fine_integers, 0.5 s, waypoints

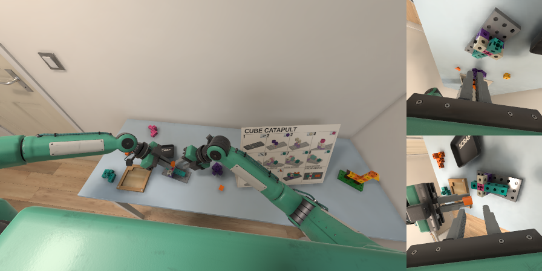R 429 137 919, 0 72 -70, 0 -70 -72, 32. L 435 196 890, 1 -68 -73, 99 12 -10, 6. Base. Head 6 50. Camera 131 10 1486, 64 7 -77, 11 -99 0
42856,13674,91901,-23438,-25,-48,3239,43480,19591,88965,16567,19356,-7534,639,0,0,0,1098,8729

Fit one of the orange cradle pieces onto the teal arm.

42847,13657,91956,-23454,85,42,3239,42513,18282,88184,17617,17593,-7218,0,-3,-2,-2,1144,8729
